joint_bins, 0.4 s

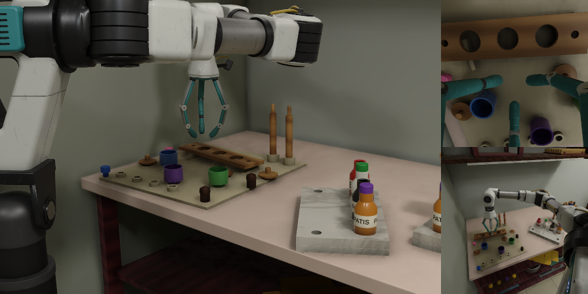R joints 82 51 -76 85 -96 92 19, 583 -249 104, 3 5 -100, -97 -24 -4, 37, tips 0 -25 199, 21 12 199, -22 13 199. Torso joints 370. Base. Camera -902 -482 467, 96 12 -26, 12 -99 -3

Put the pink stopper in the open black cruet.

129 82 126 77 122 121 117 54 128 128 128 128 128 128 128 128 128 128 128 128 128
